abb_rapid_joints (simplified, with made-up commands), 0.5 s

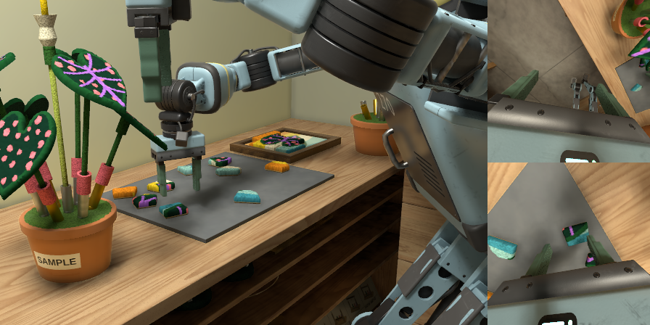R joints 98 31 -82 90 -105 88 -56, 538 -153 70, 0 0 -100, 91 41 0, 68. L joints 129 48 -75 90 100 -115 45, 515 306 371, -1 -1 -100, 0 -100 1, 110. Torso joints 411. Base. Camera 432 980 470, -3 -96 -29, -100 4 -2
T_ROB_R: MoveAbsJ [98.4,31.4,-82.3,90.4,-105.2,87.9,-56.1], v10, fine, tool0;
T_ROB_R: g_MoveTo 67.6;
T_ROB_L: MoveAbsJ [129.3,48.2,-74.5,90.0,100.1,-115.0,45.3], v10, fine, tool0;
T_ROB_L: g_MoveTo 110.0;
Set_torso [411.2];
Set_base [0.0,0.0,0.0];

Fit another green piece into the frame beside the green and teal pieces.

T_ROB_R: MoveAbsJ [98.4,31.1,-82.3,89.8,-105.1,87.9,-56.4], v40, fine, tool0;
T_ROB_L: MoveAbsJ [129.2,48.0,-74.6,89.4,99.9,-114.9,44.9], v40, fine, tool0;
Set_base [19.3,6.4,0.0];
